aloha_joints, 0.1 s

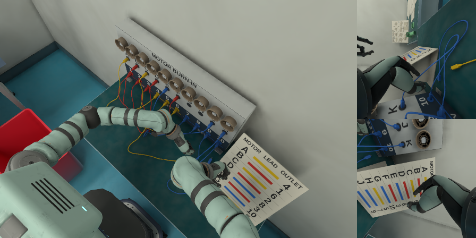R joints 137 59 -118 127 -138 102 -132, 464 -218 302, -2 -57 -82, 100 -3 0, 12, tips 13 22 104, 13 57 105, 6 36 62. L joints 63 32 -49 91 96 -61 -53, 536 -39 150, 51 -28 -82, 40 92 -6, 12, tips 13 -22 104, 13 -57 105, 5 -37 62. Torso joints 228. Base. Camera 226 -191 1075, 36 27 -89, 66 -75 4
[1.093, 0.563, -0.853, 1.590, 1.677, -1.058, -0.923, 0.15, 0.013, -0.022, 0.104, 0.013, -0.057, 0.105, 0.005, -0.037, 0.062, 2.388, 1.036, -2.068, 2.208, -2.415, 1.776, -2.296, 0.15, 0.013, 0.022, 0.104, 0.013, 0.057, 0.105, 0.006, 0.036, 0.062, 0.228, 0.000, 0.000, 0.000]

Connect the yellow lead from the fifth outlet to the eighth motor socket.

[1.074, 0.541, -0.874, 1.557, 1.776, -1.119, -1.100, 0.14, 0.013, -0.022, 0.104, 0.013, -0.056, 0.105, 0.005, -0.036, 0.062, 2.388, 1.036, -2.068, 2.207, -2.415, 1.775, -2.297, 0.15, 0.012, 0.022, 0.104, 0.013, 0.057, 0.105, 0.006, 0.037, 0.062, 0.228, 0.000, 0.000, 0.000]
